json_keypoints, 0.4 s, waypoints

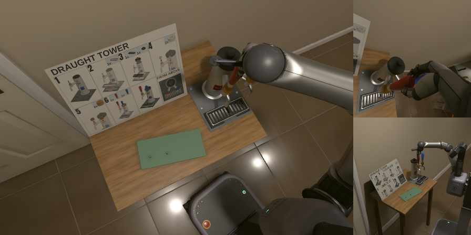R 499 -100 1141, 0 0 -100, 49 -87 0, 26, tips 11 20 104, 20 59 105, 5 59 105, -9 35 49. Base. Camera 371 255 1668, 21 -24 -95, -60 -80 7
{"arm": {"points": [499.4, -100.2, 1261.0, 488.1, -79.8, 1141.1, 510.8, -120.2, 1141.0], "thumb": [10.7, 19.8, 104.1], "index": [19.7, 58.8, 105.3], "middle": [5.0, 58.8, 105.1], "ring": [-8.8, 34.6, 48.8]}, "base": [0.0, 0.0, 0.000]}

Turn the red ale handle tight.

{"arm": {"points": [499.1, -99.7, 1261.3, 474.0, -87.4, 1141.4, 523.9, -111.8, 1141.3], "thumb": [11.1, 15.1, 104.2], "index": [19.9, 63.5, 105.4], "middle": [4.9, 62.9, 105.2], "ring": [-8.8, 33.7, 49.8]}}
